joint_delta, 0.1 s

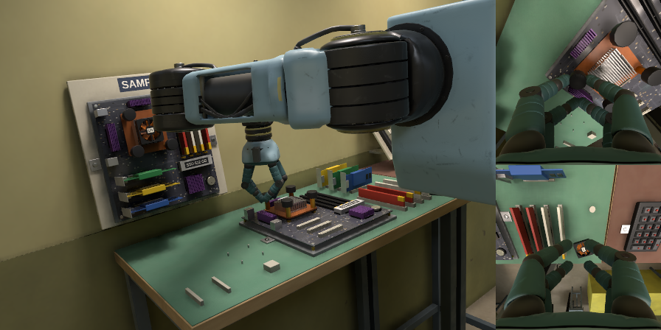R joints 99 82 -96 124 -87 92 -49, 385 -326 126, 0 0 -100, 0 -100 0, 16, tips 19 -16 131, 19 16 131, -19 16 131, -19 -17 131. L joints 90 26 -95 87 -90 84 -76, 501 76 72, 0 0 -100, -74 -67 0, 18, tips 19 16 130, 19 -18 131, -19 -4 126, -19 6 126. Torso joints 688. Base. Camera -227 592 350, 82 -54 -22, -57 -82 -11

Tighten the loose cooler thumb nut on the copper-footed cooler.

R500500500500500500501500t500500500i500501500m500500500r500501500 L498495505470500504065485t499476488i500537478m500522485r500479487 B500500500
